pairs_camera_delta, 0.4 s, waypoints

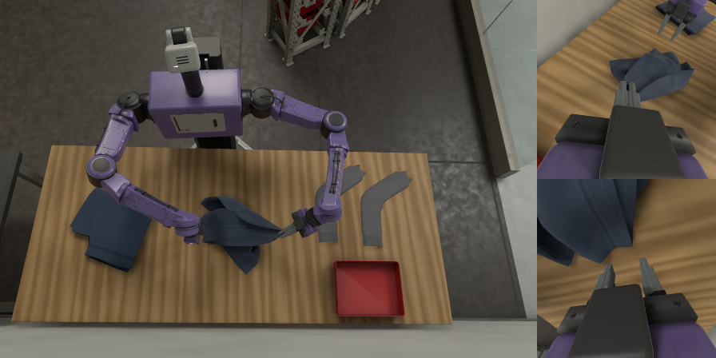R -284 222 1388, -2 32 95, -2 95 -32, 46. L 56 205 1303, -76 49 43, -40 -87 28, 3. Base. Camera 2274, 4 -33 -94

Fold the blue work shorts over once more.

R: position x=+9 y=+4 z=+13 rotation rx=-0.4 ry=-0.9 rz=+0.2 | L: position x=+0 y=+0 z=+0 grip=-3 | base forward=+0 left=+0 turn_left=+0.0
